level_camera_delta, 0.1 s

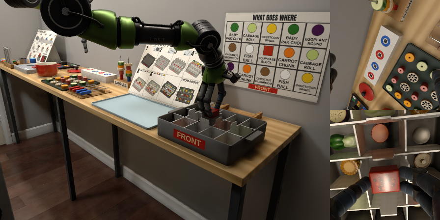R 155 267 742, 0 100 0, -70 0 -72, 36, tips 0 -27 146, 12 26 147, -12 27 147. L -389 117 1382, 17 84 51, -36 54 -76, 126, tips 0 75 145, 12 -74 147, -12 -74 147. Base. Camera 369, 0 35 94, 100 -1 0

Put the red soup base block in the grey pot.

R501507498500502500497t500500500 L500500500 B500500500
